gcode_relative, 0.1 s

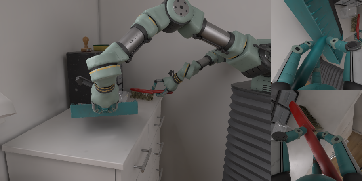R 595 255 50, 72 30 -63, -46 -48 -75, 18, tips 0 -36 146, 7 4 146, -7 4 146. L 270 717 122, 66 -26 -70, 65 -26 71, 16, tips 0 34 146, 7 -5 147, -4 -4 148. Camera -403 982 357, 84 -49 -23, -50 -87 0

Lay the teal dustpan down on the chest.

T1 G91 G1 X0.0 Y0.0 Z0.0 A0.0 B0.0 C0.0 S3.4
T2 G91 G1 X-3.8 Y5.5 Z-17.0 A-0.4 B-1.4 C0.5 S2.1
T2 M100 (thumb) 0.0 2.9 1.0
T2 M100 (index) 4.0 -2.0 2.0
T2 M100 (middle) -3.1 -2.0 3.0
